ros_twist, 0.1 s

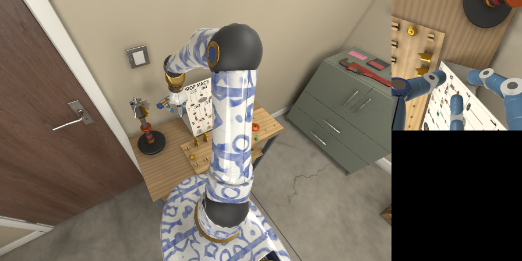R 520 -69 268, 9 0 -100, 98 -19 9, 32, tips 0 -24 146, 21 12 147, -21 12 147. Base. Head -29 54. Camera 4 116 867, 51 -28 -81, -48 -88 0

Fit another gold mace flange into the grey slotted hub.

twist: {linear: {x: -0.102, y: -0.117, z: -0.223}, angular: {x: -0.05, y: -0.02, z: 0.26}}
gripper: {position: 0.032}
thumb: {thumb_x: 0.000, thumb_y: 0.000, thumb_z: 0.000}
index: {index_x: 0.000, index_y: 0.000, index_z: 0.000}
middle: {middle_x: 0.000, middle_y: 0.000, middle_z: 0.000}
cmd_vel: {linear: {x: 0.000, y: 0.000}, angular: {z: 0.00}}
head: {pan: 0.00, tilt: 0.00}
